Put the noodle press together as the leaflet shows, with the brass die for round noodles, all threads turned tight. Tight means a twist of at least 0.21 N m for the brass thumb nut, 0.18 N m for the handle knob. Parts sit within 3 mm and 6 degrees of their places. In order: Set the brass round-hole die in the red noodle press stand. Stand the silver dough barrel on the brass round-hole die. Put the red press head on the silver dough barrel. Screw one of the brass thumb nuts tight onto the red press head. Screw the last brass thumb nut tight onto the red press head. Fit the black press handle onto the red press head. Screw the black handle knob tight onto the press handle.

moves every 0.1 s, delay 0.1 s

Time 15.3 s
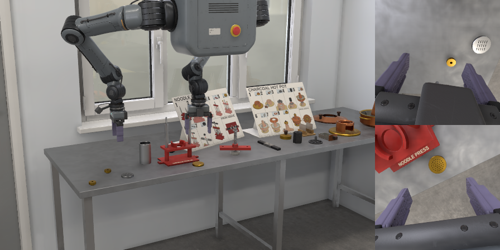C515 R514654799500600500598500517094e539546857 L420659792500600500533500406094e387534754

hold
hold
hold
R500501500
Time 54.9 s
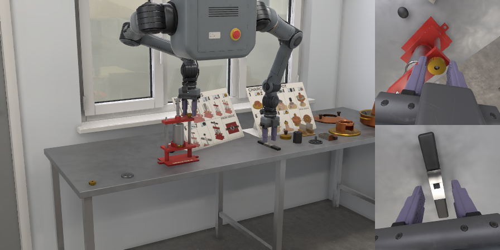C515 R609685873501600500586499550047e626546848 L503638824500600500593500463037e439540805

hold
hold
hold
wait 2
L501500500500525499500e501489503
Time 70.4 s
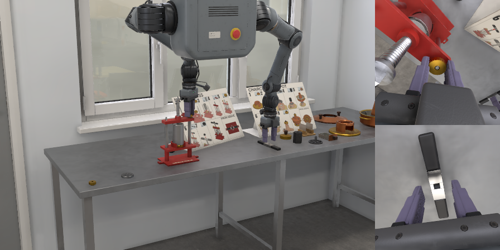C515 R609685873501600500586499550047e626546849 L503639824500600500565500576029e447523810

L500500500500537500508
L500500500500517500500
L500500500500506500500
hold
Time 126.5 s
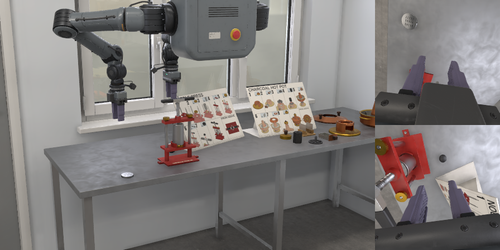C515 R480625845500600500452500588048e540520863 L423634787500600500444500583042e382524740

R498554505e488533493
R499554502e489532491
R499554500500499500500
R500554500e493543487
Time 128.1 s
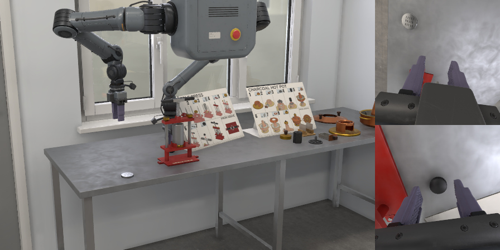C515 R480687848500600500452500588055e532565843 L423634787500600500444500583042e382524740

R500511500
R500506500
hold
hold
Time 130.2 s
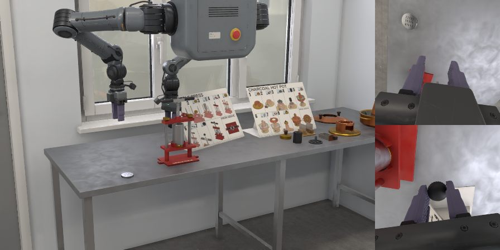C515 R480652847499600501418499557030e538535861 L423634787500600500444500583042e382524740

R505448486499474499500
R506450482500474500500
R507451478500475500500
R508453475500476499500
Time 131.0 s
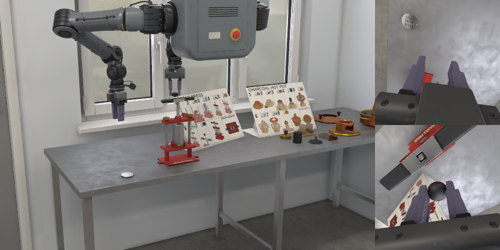C515 R487609827500600500401500488030e541503862 L423634787500600500444500583042e382524740

R507479477499490500500
R504496487499494500500
R500508496
R499508499
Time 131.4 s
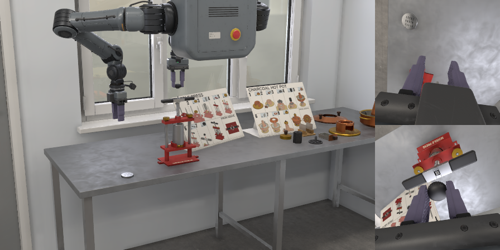C515 R489603819499600500404499474030e540501861 L423634787500600500444500583042e382524740

R500503500500500500500
hold
hold
R500506495500500499500
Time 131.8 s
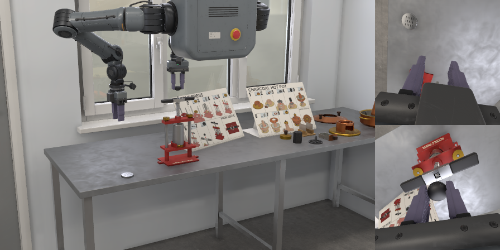C515 R489605819499600500404499474030e540501861 L423634787500600500444500583042e382524740

R501512491
R501513493
R500510498
R500506500
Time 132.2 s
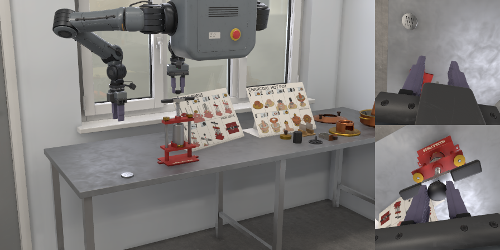C515 R490609817500600500404500473030e537505860 L423634787500600500444500583042e382524740

R500502500
hold
hold
R500500500501500500500
R500501500
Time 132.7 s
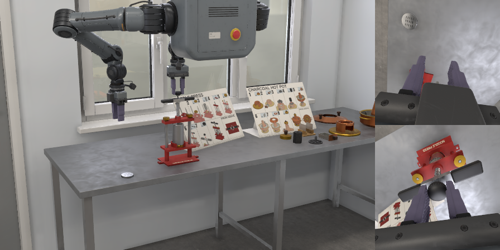C515 R490610817500600500404500474030e537505860 L423634787500600500444500583042e382524740

hold
R500502501
R500503500
R500503500
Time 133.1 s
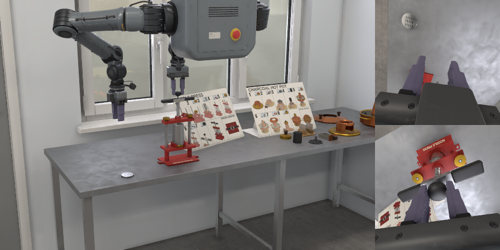C515 R490611817500600501404501474030e537505860 L423634787500600500444500583042e382524740

R500504500
R500507500
R500500500
hold
hold
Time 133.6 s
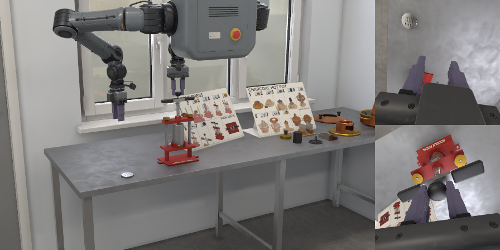C515 R490611817500600501404500473030e537506860 L423634787500600500444500583042e382524740

hold
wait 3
R500499499
R500500499500496500500
R500501499500483500500
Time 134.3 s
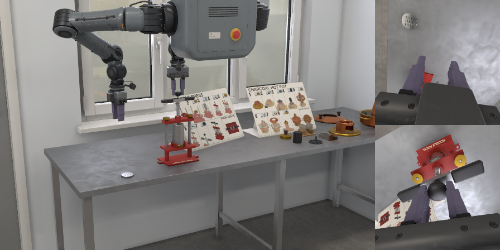C515 R490611817500600501404500473030e536505860 L423634787500600500444500583042e382524740

R500502500500479500500
R500503500500501500500
R500503500500524500500
R500503500500533500500
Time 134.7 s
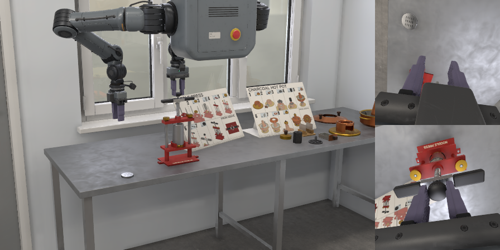C515 R490612817500600501406500466030e536506860 L423634787500600500444500583042e382524740

R500503500500530500500
R500503500500517500500
R500502500
hold
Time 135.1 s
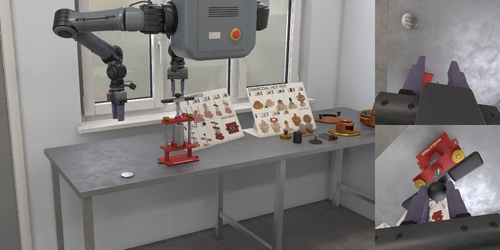C515 R490613817500600500400500499030e537509861 L423634787500600500444500583042e382524740

hold
R500503500500524500500
R500503500500549500500
R500503500500558501500
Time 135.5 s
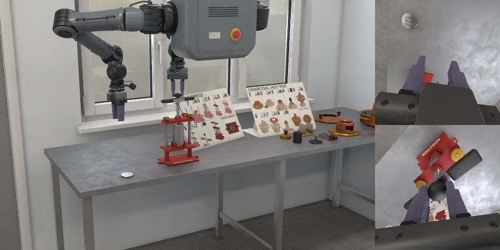C515 R490613817501600500403500524030e537511861 L423634787500600500444500583042e382524740

R500503500500559501500e503511502
R500503500500559500500e498498499
R501503500501559500500
R501503500501559500500e501507501
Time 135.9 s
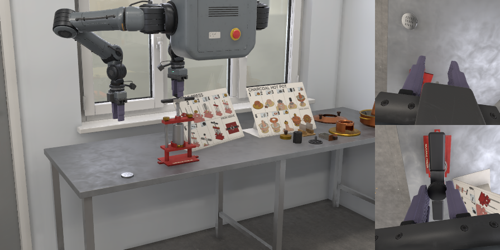C515 R490613817500600500457500590030e538513862 L423634787500600500444500583042e382524740

R501503500500559500500e499498499
R501503500501559500500
R501503500501559500500e499503500
R501503500500559501500e500500499
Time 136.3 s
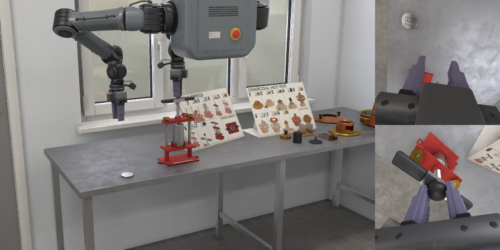C515 R490613817501600500544499590030e538514862 L423634787500600500444500583042e382524740

R501503500501559500500
R501503500501559500500e499503500
R500503500500559500500e498496499
R500503500500559500500
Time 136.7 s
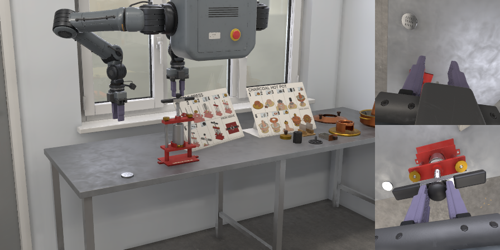C515 R490613817500600500597500523030e538513862 L423634787500600500444500583042e382524740

R500503500501559500500e501506502
R500503500500559500500e499501499
R500503500500559501500e501502500
R500503500501559501500e500503500
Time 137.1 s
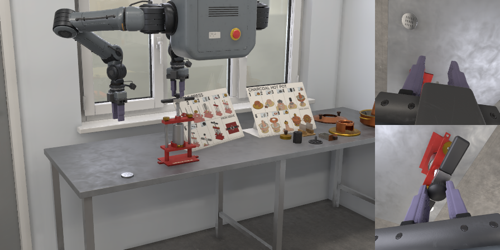C515 R490613817501600500579500438030e538514862 L423634787500600500444500583042e382525740

R500503500501559500500e497498499
R500503500500559500500
R500503500501559500500e501510502
R500503500501559500500e500504501
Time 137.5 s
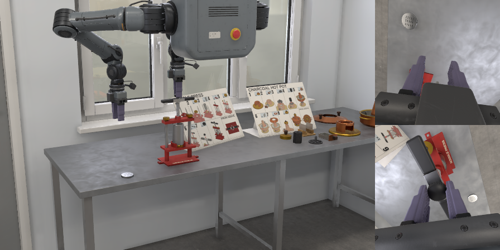C515 R490613817500600500502500400030e539515862 L423634787500600500444500583042e382524740

R499503500500555501510
R498503499500537501509e506529503
R499503500500518500500e511550503
R500503501e509539501
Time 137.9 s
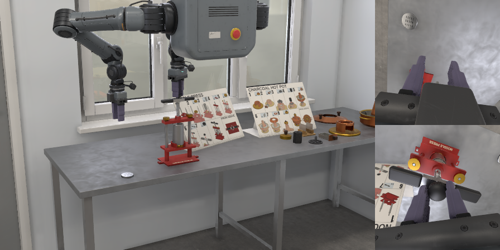C515 R490613817500600500440500420030e541526863 L423634787500600500444500583042e382524740

Re504515500
hold
hold
hold
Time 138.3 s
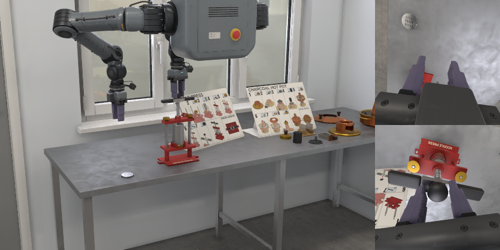C515 R490614817500600500438500422039e542530863 L423634787500600500444500583042e382524740

hold
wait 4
R500500498500477500500e492470499
R500500498500453500500e485448495
R500499501500444500500e489458495
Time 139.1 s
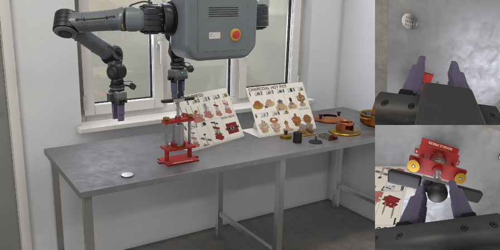C515 R490614816500600500458501409039e539518862 L423634787500600500444500583042e382524740

R501499500500443500500
R500500499500443500500
R500500499500443500500e496488496
R500499500500443500500
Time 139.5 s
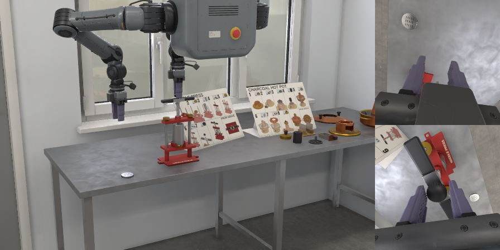C515 R490614816500600501542501409039e537511861 L423634787500600500444500583042e382524740

R500499500500443499500e498494498
R500500500500443499500
R500501500500443499500
R500500500500443500500e496486496
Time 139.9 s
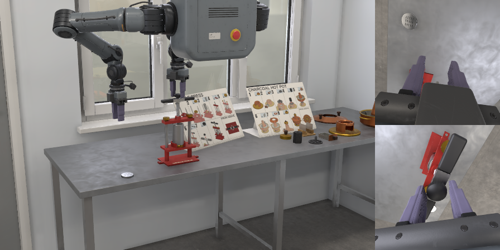C515 R490613816501600501596500473039e536508860 L423634787500600500444500583042e382525740

R500499500499443500500
R500499500500443500500
R500500500500443500500e494485493
R500500500500443499500
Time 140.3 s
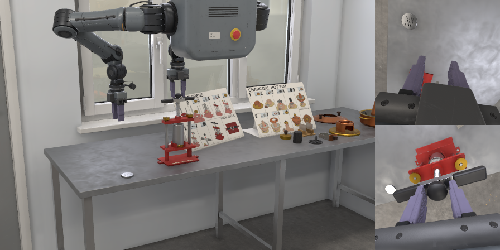C515 R490613816500600501583500555039e533501857 L423634787500600500444500583042e382524740

R500500500500443499500
R500500500499443500500
R500500500499443500500e496484492
R500499500500443500500
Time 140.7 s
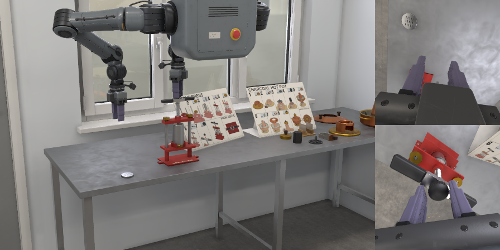C515 R490613816500600500512500599039e531495854 L423634787500600500444500583042e382524740

R500499500500443500500
R500500500500444500500
R500500500500443500500e493486489
R500500500500443499500
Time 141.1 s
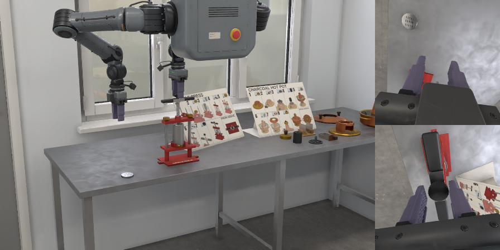C515 R490613816500600501432499574039e528489850 L423634787500600500444500583042e382524740

R500500500500443499500
R500500500499443500500
R500499500499447500480e499495496
R500499500500464500500e501501501
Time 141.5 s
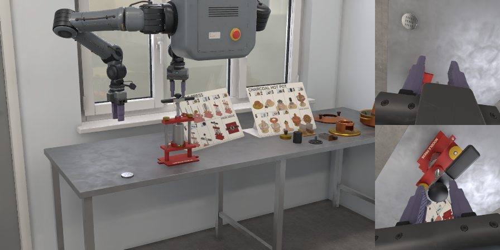C515 R490613816500600500400500497039e526485846 L423634787500600500444500583042e382524740

R500500500500483500500
hold
hold
hold
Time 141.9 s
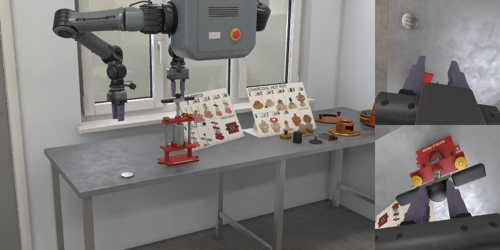C515 R490613816500600500404500473031e527485846 L423634787500600500444500583042e382524740

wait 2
R500501500500525500500
R500501501500549500500
R500501501500558500500
R500501501500560500500
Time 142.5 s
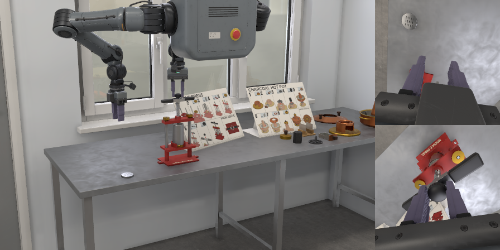C515 R490613816500600500402500519031e529490850 L423634787500600500444500583042e382524740

R501501502500560500500e506514510
R501501502500560500500
R501501501501560500500
R502501501501560500500e505514508
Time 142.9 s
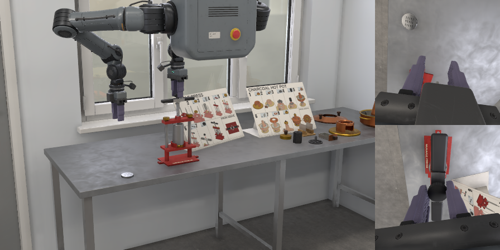C515 R489613817500600500454500589031e532496855 L423634787500600500444500583042e382524740

R502501501500559500500
R502501500500559500500
R502501500500559500500e505514506
R502501499500559500500
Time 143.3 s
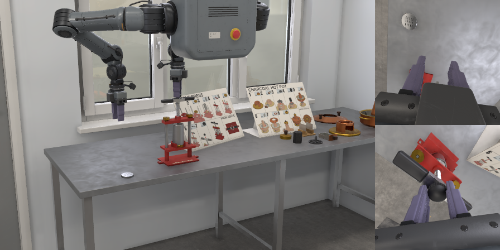C515 R489613817500600500541500591031e534502858 L423634787500600500444500583042e382524740

R502501499500560500500
R502501499500560500500
R501501498500560500500e504513505
R501501498500559500500
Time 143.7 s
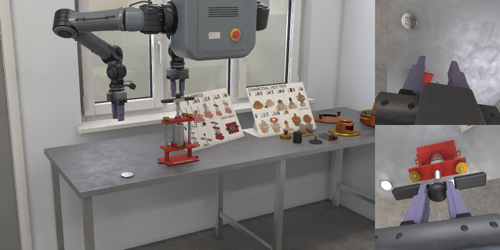C515 R490613817500600501597500525031e536508860 L423634787500600500444500583042e382524740

R500501498500559500500
R500501498499560501500e504512503
R500501498500560501500
R499501498500559501500e501504501
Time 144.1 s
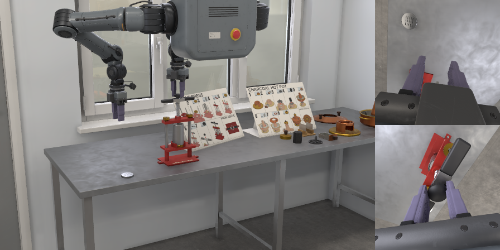C515 R490613817501600501580500440031e538513862 L423634787500600500444500583042e382524740

R499501499500559501500e500500500
R498501499500560501500
R498501499500560501500e503509502
R498501500501556501510e499499499
